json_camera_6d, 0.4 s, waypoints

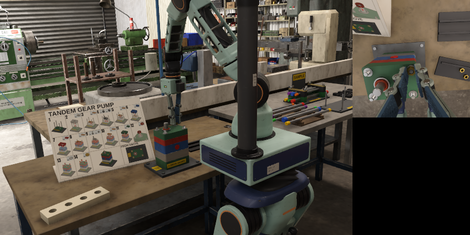R -4 9 1488, 5 96 27, 70 -23 68, 16. Base. Camera 608, -5 -96 -27
{"arm": {"position": [-0.004, 0.009, 1.488], "rotation": [-0.716, -0.155, 0.681, 0.696, -0.230, 0.680], "gripper": 0.016}, "base": [0.000, 0.000, 0.000]}

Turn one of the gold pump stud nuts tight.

{"arm": {"position": [-0.004, 0.008, 1.488], "rotation": [-0.984, 0.003, 0.179, 0.171, -0.278, 0.945], "gripper": 0.027}, "base": [0.000, 0.000, 0.000]}
